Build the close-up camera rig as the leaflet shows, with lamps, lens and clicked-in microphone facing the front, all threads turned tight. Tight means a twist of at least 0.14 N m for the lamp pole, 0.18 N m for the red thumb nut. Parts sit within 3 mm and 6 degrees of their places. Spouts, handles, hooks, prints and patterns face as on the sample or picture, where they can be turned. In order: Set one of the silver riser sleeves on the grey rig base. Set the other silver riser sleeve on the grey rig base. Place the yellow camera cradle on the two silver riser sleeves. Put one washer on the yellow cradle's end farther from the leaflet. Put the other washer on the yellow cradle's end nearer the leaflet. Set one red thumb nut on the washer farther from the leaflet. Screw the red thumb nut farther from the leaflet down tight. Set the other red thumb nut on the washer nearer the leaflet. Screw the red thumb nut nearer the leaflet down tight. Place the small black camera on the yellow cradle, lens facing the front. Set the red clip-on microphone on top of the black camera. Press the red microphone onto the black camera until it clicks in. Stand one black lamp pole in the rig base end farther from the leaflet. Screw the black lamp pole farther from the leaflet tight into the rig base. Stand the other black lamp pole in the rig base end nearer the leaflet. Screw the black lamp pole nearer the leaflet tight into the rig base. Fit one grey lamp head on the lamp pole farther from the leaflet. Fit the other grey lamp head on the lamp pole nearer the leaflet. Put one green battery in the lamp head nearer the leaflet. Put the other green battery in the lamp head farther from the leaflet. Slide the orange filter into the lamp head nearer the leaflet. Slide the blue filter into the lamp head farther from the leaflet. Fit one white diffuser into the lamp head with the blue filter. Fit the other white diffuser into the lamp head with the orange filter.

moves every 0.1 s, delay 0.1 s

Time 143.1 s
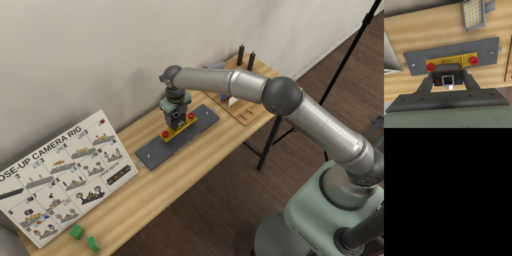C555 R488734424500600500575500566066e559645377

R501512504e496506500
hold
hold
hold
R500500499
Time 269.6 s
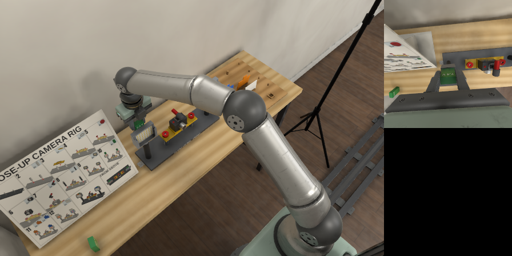C555 R454714401497600504574500568035e532635355

R500504500
R500504500
R500504500
R500505500
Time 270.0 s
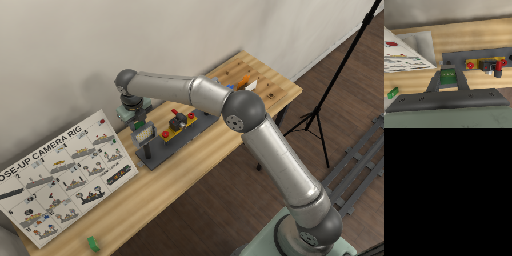C555 R454717401497600504574500568035e532636355

R500505500
R500504500
R500504500
R500504500
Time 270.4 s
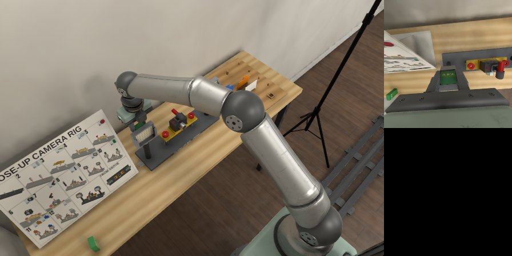C555 R454719401497600504574500568035e531636355

hold
hold
R500501500500500500510
hold
hold
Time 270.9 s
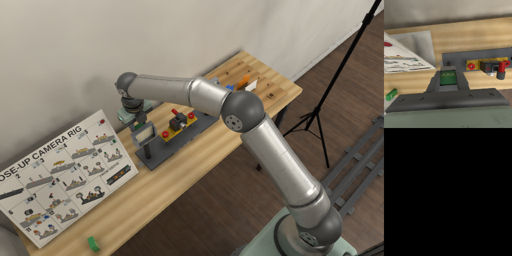C555 R454719401497600504574500568045e531636355

hold
R500491500
R500475500
R500462497500499500500
